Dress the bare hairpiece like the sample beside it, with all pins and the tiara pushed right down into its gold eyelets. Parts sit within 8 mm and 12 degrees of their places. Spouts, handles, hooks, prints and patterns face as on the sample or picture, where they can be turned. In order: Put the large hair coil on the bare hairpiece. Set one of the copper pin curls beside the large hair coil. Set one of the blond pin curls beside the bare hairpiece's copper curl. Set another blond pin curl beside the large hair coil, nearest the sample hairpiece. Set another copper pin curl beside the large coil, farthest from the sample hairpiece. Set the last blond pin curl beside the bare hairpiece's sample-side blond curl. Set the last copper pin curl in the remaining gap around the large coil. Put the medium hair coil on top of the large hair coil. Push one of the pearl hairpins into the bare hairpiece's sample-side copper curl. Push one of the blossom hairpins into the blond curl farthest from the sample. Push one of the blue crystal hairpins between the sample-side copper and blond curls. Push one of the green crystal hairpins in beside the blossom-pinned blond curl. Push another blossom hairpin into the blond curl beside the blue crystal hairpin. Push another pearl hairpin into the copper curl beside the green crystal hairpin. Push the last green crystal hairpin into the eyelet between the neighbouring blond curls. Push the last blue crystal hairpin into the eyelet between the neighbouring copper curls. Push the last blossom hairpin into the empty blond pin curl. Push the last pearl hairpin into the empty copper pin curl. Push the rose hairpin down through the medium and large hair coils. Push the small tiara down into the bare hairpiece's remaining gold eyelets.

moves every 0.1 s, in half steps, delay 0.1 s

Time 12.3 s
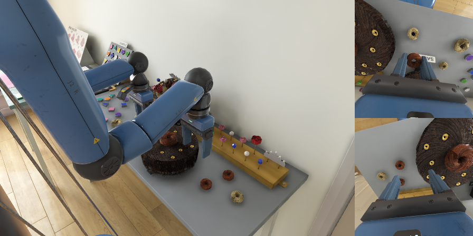C532 R515626396499600500437500578075e457578342 L467628449499600500437499578036e394578423

R578534432 L584488450
R578534432 L585490451
R576538436 L580494452
R566542444 L567504458
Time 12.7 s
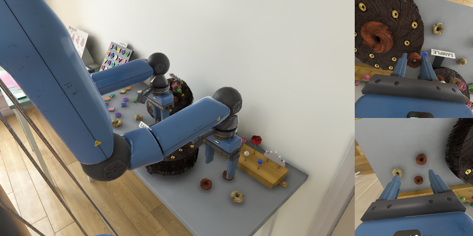C532 R531633381499600500437500578075e463577341 L486625438499600500437499578036e410575424

R548544459 L544514473
R524540479 L518522490
R506526494 L503520499
R500510500 L497510501
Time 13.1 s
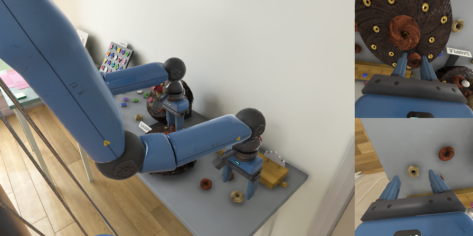C532 R540642373499600500437500578075e467576341 L494629433499600500437499578036e415573423

hold
L497502501
hold
hold
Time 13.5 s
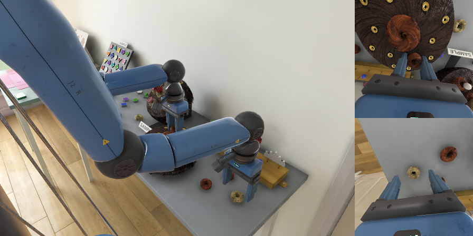C532 R540643373500600500437500578075e467576341 L494629433500600500437500578036e414573423

R502510501500500500477
R503522502
R503530502
R502532501
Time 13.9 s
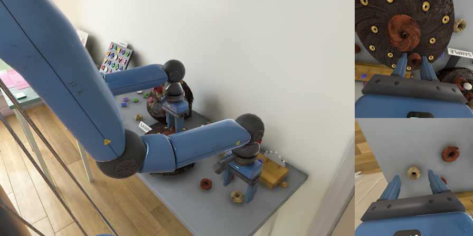C532 R540645373500600500437500578065e468576342 L494629433500600500437500578036e414573423

R500530500
R498524499
R498512499
hold
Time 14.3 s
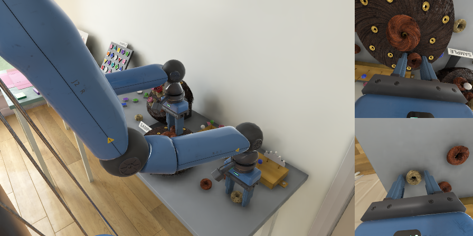C532 R540652373500600500437500578052e469575342 L494629433500600500437500578036e414573423

hold
R500500500500500500479 L499502502500500500513
hold
hold
hold
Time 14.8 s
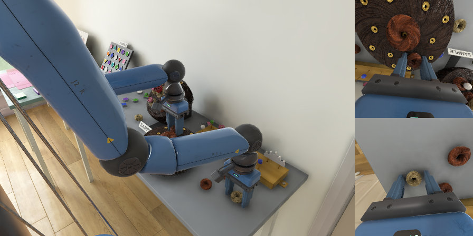C532 R540652373500600500437500578052e469575342 L494630433500600500437500578040e414573423

hold
hold
hold
hold
R500492500 L500492500
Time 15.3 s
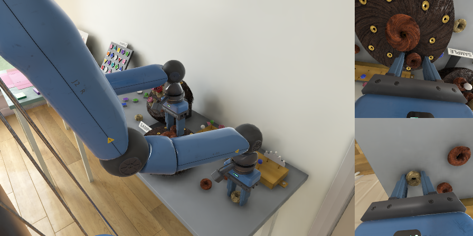C532 R540652373500600500437500578036e469575342 L494630433500600500437500578049e414573423

R500478500 L500480500
R498458503 L493466503501506498500
R492436509 L480460509502516497500
R482424522 L459470522503526495500
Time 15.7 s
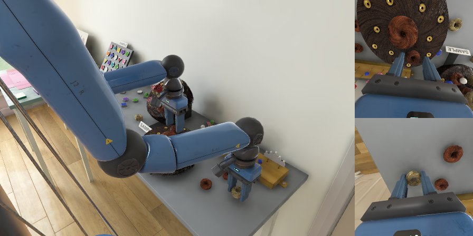C532 R540644374500600500437500578036e467576342 L492623434501600501441500581049e412574423

R467422539 L431490538504530493500
R454436557 L414506554505532491500
R445456569502500501500 L412512562505534491500
R440472576 L419512566504534493500
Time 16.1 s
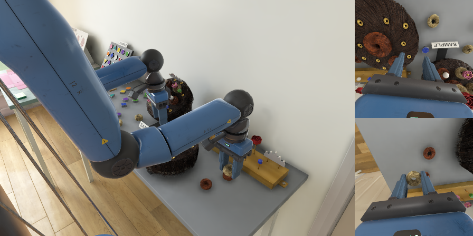C532 R531630386500600500437500578036e463577343 L475623444508600503463501593049e395578422

R439482578 L427512571504536493500
R439488578 L436514576502536492500
R439490578 L442514582502534492500
R439490578 L450512587502534492500
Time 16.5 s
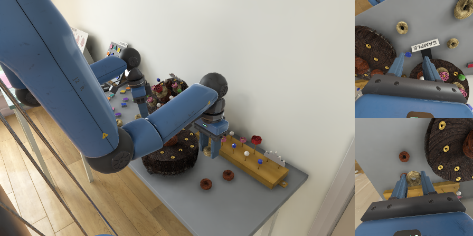C532 R517627403500600500437500578036e461577347 L460626461515599501489501599049e384579420

R438490580 L458512594501534491500
R443494573 L466516596501536491500
R452504560 L476520595501534491500
R468516542 L485534580501532491500
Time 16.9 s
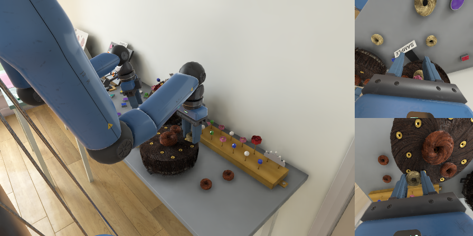C532 R505626418500600500437500578036e460576353 L453630482522598496515501599049e387579424

R486524520 L490550555500532493500
R498520503 L494556529499528495500
R501510498 L498544511500518496500
L500528500502510497500
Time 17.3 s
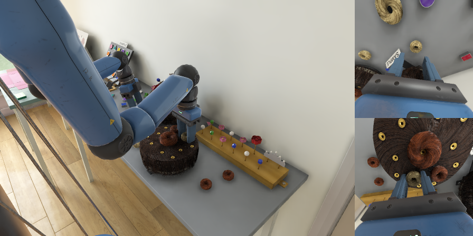C532 R503630421500600500437500578036e460575354 L451640490525596490534501594049e390578430

hold
L500502500
hold
hold
L501510503
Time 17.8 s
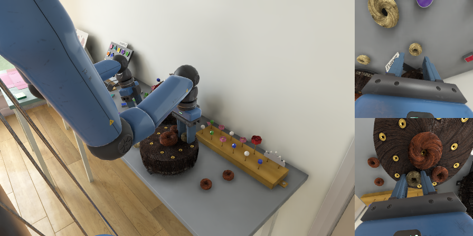C532 R503630421500600500437500578036e460575354 L451642490526596491536500593049e390578430

L500520504
L498530503
L499534502
L500530500
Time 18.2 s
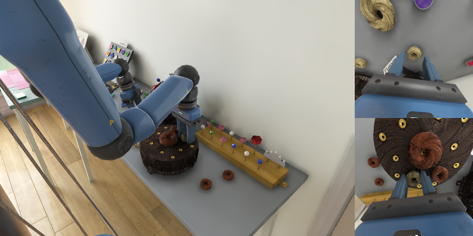C532 R503630421500600500437500578036e460575354 L451648490526596490536500593049e391578432

L500522500
L499514497
hold
hold
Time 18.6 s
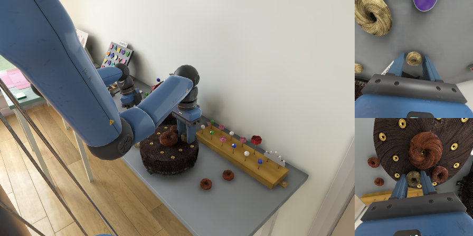C532 R503630421500600500437500578036e460575354 L451651490526596491536500593049e391578432

L500498500
hold
hold
R500500500500500500515 L500500500499500502482
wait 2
